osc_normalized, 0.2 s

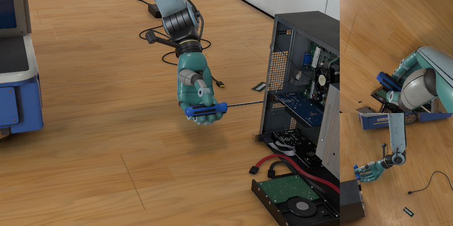R 441 614 94, 100 4 -1, -1 -9 -100, 18, tips 18 38 148, 26 75 149, 4 74 149, -15 72 145, -33 71 130. Camera 1283 236 573, -83 29 -47, 32 95 3

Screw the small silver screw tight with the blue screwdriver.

[0.005, 0.003, 0.002, 0.007, 0.109, -0.002, 0.95, 0.000, 0.000, 0.000, 0.000, 0.000, 0.000, 0.000, 0.000, 0.000, 0.000, 0.000, 0.000, 0.000, 0.000, 0.000]
